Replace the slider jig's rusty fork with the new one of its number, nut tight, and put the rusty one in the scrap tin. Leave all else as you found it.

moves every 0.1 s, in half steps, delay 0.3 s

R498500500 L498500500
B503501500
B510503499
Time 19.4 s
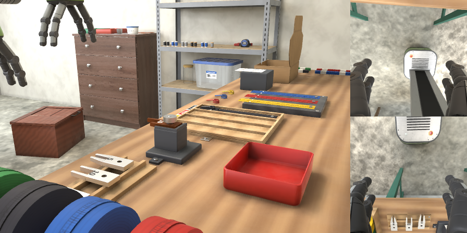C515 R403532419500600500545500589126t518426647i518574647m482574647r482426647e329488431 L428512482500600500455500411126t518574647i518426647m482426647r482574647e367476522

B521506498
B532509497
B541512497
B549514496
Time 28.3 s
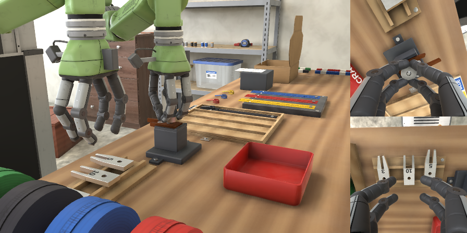C515 R465544385500600500547500588041t518471646i518529647m482529647r482471647e395495416 L496550426500600500438500578000t519508646i518493646m482492646r482507646e451503486

Li500490501m500491501r500511501
Lm500494500
Li500497500m500498500r500502500
Li500499500
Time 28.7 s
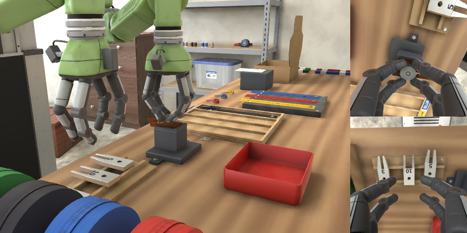C515 R465544385500600500547500588041t518471646i518529647m482529647r482471647e395495416 L496549426500600500403500526015t519516647i518485646m482485647r482515647e451504486

Li500501500
hold
L500498504
hold
hold
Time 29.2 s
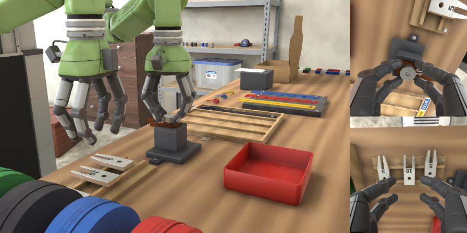C515 R465544385500600500547500588041t518471646i518529647m482529647r482471647e395495416 L496550426500600500404500526021t519518647i518481647m482481647r482518647e451504486

L498500500
L498500500500508500500
L498500502500550500500
L498498502500596500500
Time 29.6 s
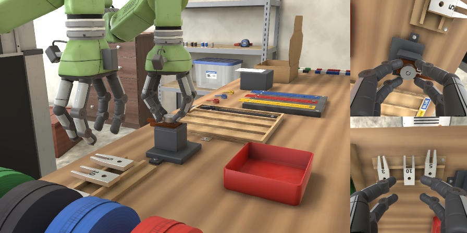C515 R465544385500600500547500588041t518471646i518529647m482529647r482471647e395495416 L496549426500600500404500527020t519518647i518482647m482481647r482518647e451504486

L498498502500620500500
L500498500500624500500
L500500502500624500500
L498500502500626500500
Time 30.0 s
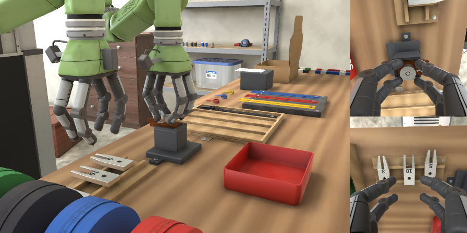C515 R465544385500600500547500588041t518471646i518529647m482529647r482471647e395495416 L496549426500600500425500566020t519518647i518482647m482481647r482518647e451504486

L498500502500626500500
L498500502500626500500
L500500502500624500500
L500500502500626500500
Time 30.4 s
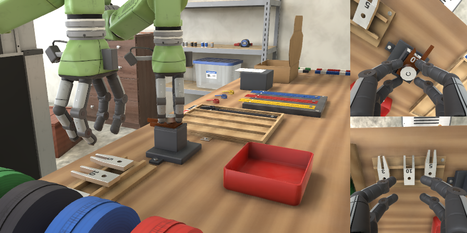C515 R465544385500600500547500588041t518471646i518529647m482529647r482471647e395495416 L496550426500600500504500600020t519518647i518482647m482481647r482518647e451502487

L498498500500626500500
L498498502500626500500
L498498502500626500500
L498500502500624500500
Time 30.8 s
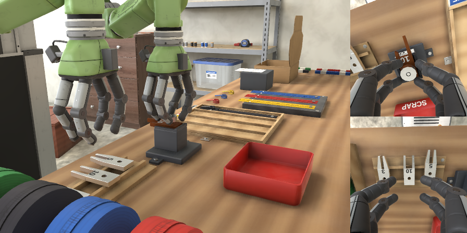C515 R465544385500600500547500588041t518471646i518529647m482529647r482471647e395495416 L496550426500600500581500559020t519518647i518482647m482481647r482518647e450501487

L498500500500624500500
L500500502500626500500
L498498502500626500500
L498498502500626500500
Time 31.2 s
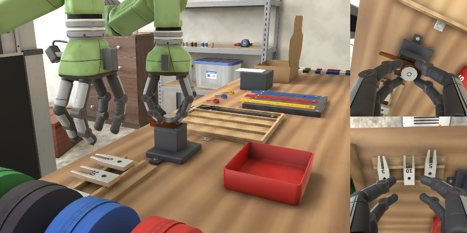C515 R465544385500600500547500588041t518471646i518529647m482529647r482471647e395495416 L496550426500600500597500474020t519518647i518482647m482481647r482518647e450499487

L498500502500624500500
L500500500498626500500
L498498500498624500500
L498498502500624500500
